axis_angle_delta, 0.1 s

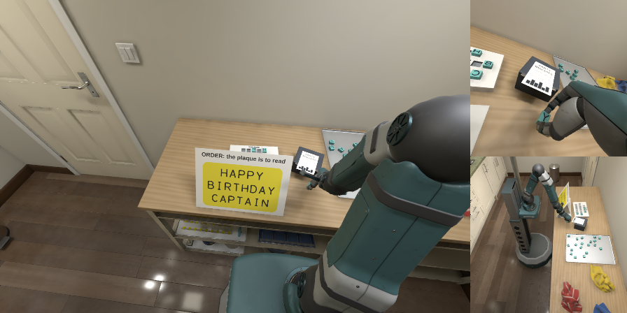R 459 -86 67, 7 21 -98, 84 -54 -5, 10, tips 15 29 124, 15 63 125, 7 44 69. Base. Camera 15 181 747, 63 7 -77, 12 -99 0

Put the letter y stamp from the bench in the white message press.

position: 4.2 3.7 4.2; rotation: -0.03 0.22 0.97 6.7; gripper: 0.0; thumb: 0.1 0.9 -0.2; index: 0.2 -0.9 -0.2; middle: 0.0 0.0 -0.3
base: 0.0 0.0 0.0
